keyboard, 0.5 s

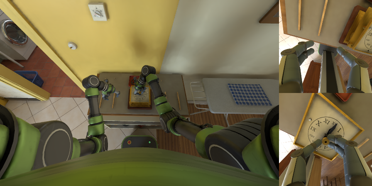R 5 787 406, 0 100 0, 80 0 60, 14, tips 0 -18 145, 12 13 147, -12 13 146. L -208 739 342, 0 100 0, 98 0 17, 60, tips 0 39 146, 12 -38 147, -12 -38 146. Base. Head 0 63. Camera 953, 0 89 45, 100 0 0

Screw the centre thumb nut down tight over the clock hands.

R> d1 w1 e57 x14 thumb 0 4 -2 index 0 -3 -1 middle 0 -4 -2
